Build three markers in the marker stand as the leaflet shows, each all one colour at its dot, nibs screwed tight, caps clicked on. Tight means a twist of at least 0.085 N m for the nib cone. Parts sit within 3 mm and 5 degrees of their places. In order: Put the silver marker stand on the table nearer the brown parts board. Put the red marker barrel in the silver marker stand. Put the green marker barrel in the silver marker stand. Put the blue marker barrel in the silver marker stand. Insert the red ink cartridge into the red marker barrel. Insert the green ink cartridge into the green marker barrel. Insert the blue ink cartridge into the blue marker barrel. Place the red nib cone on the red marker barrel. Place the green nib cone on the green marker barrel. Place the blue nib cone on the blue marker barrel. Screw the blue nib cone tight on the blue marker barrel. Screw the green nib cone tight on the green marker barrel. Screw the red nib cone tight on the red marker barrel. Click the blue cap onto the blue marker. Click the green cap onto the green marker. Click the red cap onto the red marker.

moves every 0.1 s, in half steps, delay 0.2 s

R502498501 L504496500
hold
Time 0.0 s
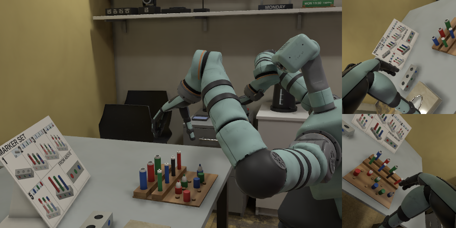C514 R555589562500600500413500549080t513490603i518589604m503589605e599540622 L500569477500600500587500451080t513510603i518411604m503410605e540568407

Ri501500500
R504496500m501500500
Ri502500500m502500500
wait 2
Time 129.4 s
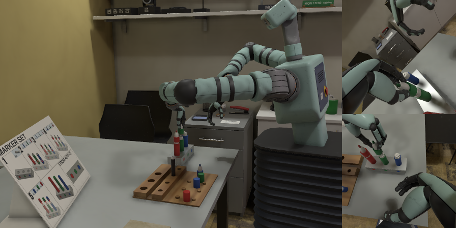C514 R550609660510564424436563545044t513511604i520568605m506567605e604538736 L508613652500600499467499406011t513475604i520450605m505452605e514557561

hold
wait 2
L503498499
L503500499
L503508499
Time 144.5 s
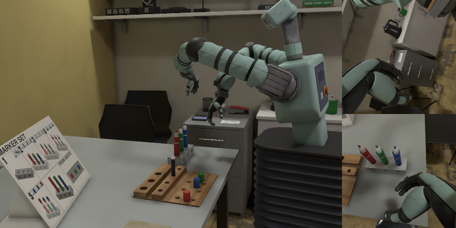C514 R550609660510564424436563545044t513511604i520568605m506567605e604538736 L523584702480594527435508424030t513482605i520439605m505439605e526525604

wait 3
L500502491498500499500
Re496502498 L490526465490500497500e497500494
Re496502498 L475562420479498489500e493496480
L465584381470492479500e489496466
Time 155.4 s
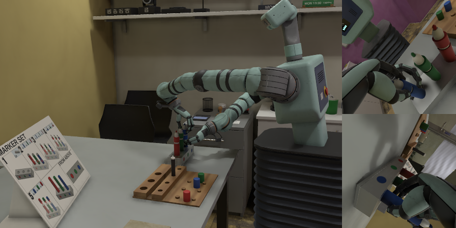C514 R514636666409534525473500404020t513522605i520555606m506555605e607594728 L513623667500600500411500546018t514476605i521445605m505445605e533558624

Lt500496499i500502500m500502500
L505496496t500501500i500499500m500499500
L505496496500492500500t500501500i500499500m500499500
L503498495500454500500t500502500i500498500m500498500e469494460
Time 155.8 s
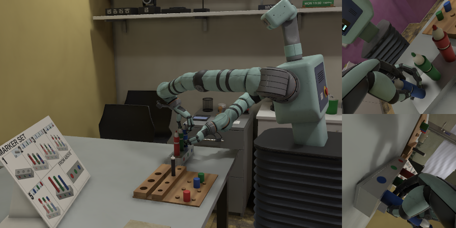C514 R514636666409534525473500404020t513522605i520554606m506554605e607594727 L513622667500600500411500546020t514477605i521444605m505444605e534558624

L504500493502416501500t500502500i500498500m500497500
L501498494502398501500t500506500i500494500m500494500
L502494496503392499500t499509499i499493500m500493500
L504494497503392499500t499509499m500495500
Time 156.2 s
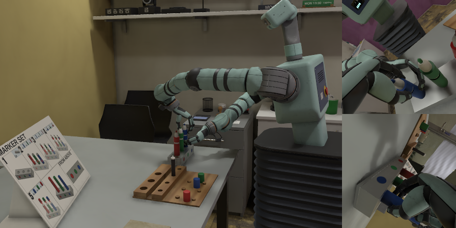C514 R514636666409534525474500404020t512522604i520555606m506555605e607594727 L513623667499600499400499493027t514480605i521441605m505441605e522553609

L504494497503394499500t499504500
L501494498503394499500
L501496498503392499500t500498500
L504496500503392499500
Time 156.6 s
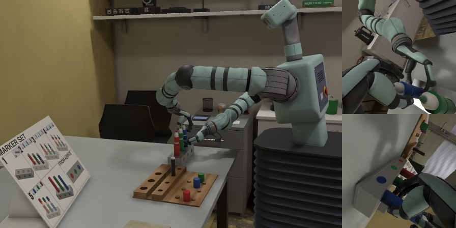C514 R514636666409534525473500404020t512522604i520555606m506555605e607594727 L513623667499600499437498422039t513488605i520436606m505436605e515546588

L508496502503396499500t500499500e542382557
L506496501503404499500e573376604
L499494497502410501500
L493494496501416503500e572448589
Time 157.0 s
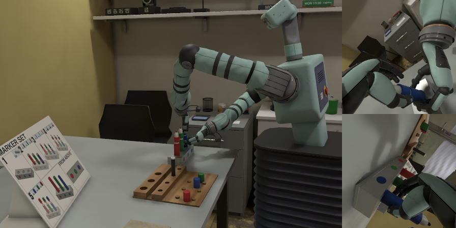C514 R514636666409534525473500404020t512522604i520555606m506555605e607594727 L514623667501600500510500401038t513486605i520436606m505436605e524523597

Rt502515496m499494497 L493494496498426504500e550476559
L497498494496430503500e541488550
L500498496498424504500e550494559
L501498498499408502500e559498567
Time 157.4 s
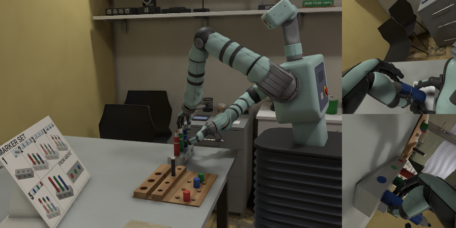C514 R514636666409534525473500404020t512522604i520555606m505555605e607594727 L513622667501600500564500423038t513486605i520436606m505436605e536515612

L501498498499398502500e546512557
L501496498499394502500e513530534
L502498496497394501500e481552517
L501500494497394501500e482560520
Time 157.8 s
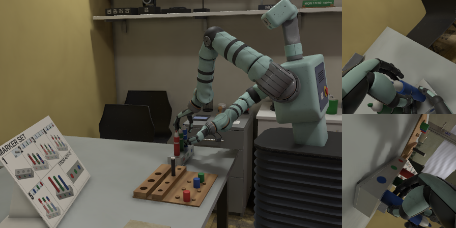C514 R514636666409534525473500404020t512522604i520555606m505555605e607594727 L513622668500600501599500488038t513486605i520436606m505436605e544517622

L504500493498414499500e489550519
L506498497498458499500e494530511
hold
hold
